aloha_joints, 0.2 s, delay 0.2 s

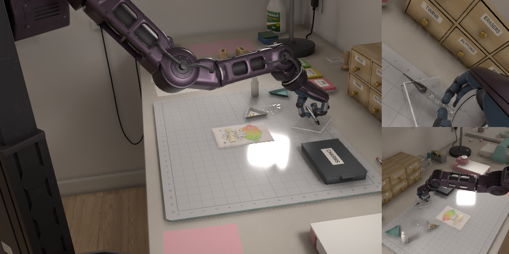R joints 15 34 14 65 9 -57 31, 465 -530 28, 0 0 -100, 64 -77 0, 1, tips 15 28 90, 16 47 92, 5 36 59, -8 34 53, -18 34 48. Torso joints 758. Camera -524 -959 544, 68 58 -44, 62 -78 -8
[0.263, 0.587, 0.251, 1.132, 0.157, -1.002, 0.534, 0.01, 0.015, 0.028, 0.090, 0.016, 0.047, 0.092, 0.005, 0.036, 0.059, -0.008, 0.034, 0.053, -0.018, 0.034, 0.048, 0.758]

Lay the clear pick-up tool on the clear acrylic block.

[0.273, 0.577, 0.243, 1.077, 0.146, -0.952, 0.534, 0.00, 0.015, 0.030, 0.090, 0.016, 0.047, 0.092, 0.005, 0.036, 0.060, -0.008, 0.034, 0.053, -0.017, 0.034, 0.048, 0.758]
